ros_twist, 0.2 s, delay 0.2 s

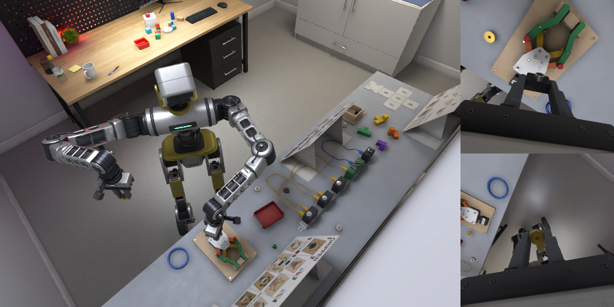R 372 -258 346, 0 0 -100, -27 -96 0, 25. L 502 60 132, 0 0 -100, 85 -53 0, 39. Base. Camera 1033 58 1303, -62 9 -78, 20 98 -5

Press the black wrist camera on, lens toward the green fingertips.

right_twist: {linear: {x: 0.000, y: -0.004, z: 0.003}, angular: {x: 0.00, y: 0.00, z: 0.00}}
right_gripper: {position: 0.000}
left_twist: {linear: {x: 0.002, y: -0.007, z: -0.003}, angular: {x: 0.00, y: 0.00, z: 0.00}}
left_gripper: {position: 0.029}
cmd_vel: {linear: {x: 0.003, y: 0.000}, angular: {z: 0.03}}
